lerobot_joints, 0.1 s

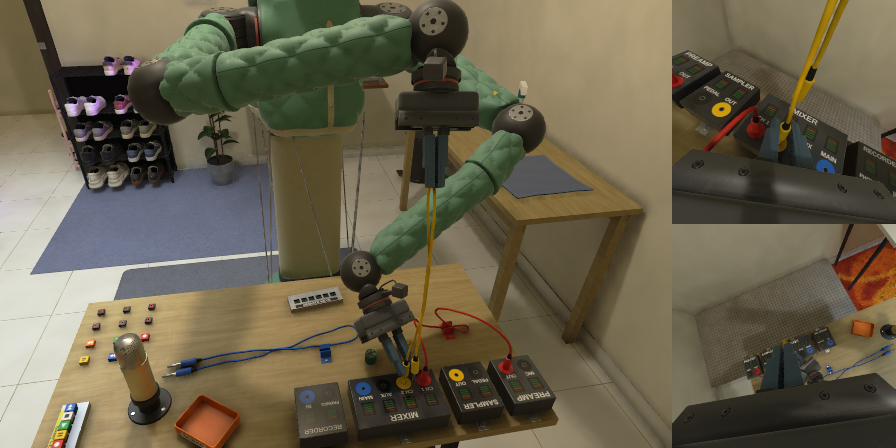R joints 90 14 -74 82 -124 97 71, 944 80 511, 53 -9 -85, -17 -99 0, 3. L joints 77 24 -109 88 -161 76 110, 937 78 91, 77 29 -56, 34 -94 0, 13. Torso joints 776. Base. Camera 1482 -157 817, -82 14 -56, 17 99 1
{"right_j1.pos": 90.1, "right_j2.pos": 13.7, "right_j3.pos": -73.9, "right_j4.pos": 82.1, "right_j5.pos": -124.4, "right_j6.pos": 96.7, "right_j7.pos": 71.5, "right_grip.pos": 3, "left_j1.pos": 77.2, "left_j2.pos": 23.6, "left_j3.pos": -108.6, "left_j4.pos": 87.7, "left_j5.pos": -160.8, "left_j6.pos": 76.0, "left_j7.pos": 109.6, "left_grip.pos": 12, "t1.pos": 775.8, "forward.pos": 0.0, "left.pos": 0.0, "turn_left.pos": 0.0}

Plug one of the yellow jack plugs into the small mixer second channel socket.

{"right_j1.pos": 89.8, "right_j2.pos": 13.8, "right_j3.pos": -74.1, "right_j4.pos": 82.3, "right_j5.pos": -124.6, "right_j6.pos": 96.5, "right_j7.pos": 71.7, "right_grip.pos": 0, "left_j1.pos": 77.8, "left_j2.pos": 23.2, "left_j3.pos": -110.1, "left_j4.pos": 87.3, "left_j5.pos": -160.3, "left_j6.pos": 75.4, "left_j7.pos": 110.7, "left_grip.pos": 0, "t1.pos": 776.0, "forward.pos": 0.1, "left.pos": -0.1, "turn_left.pos": 0.0}
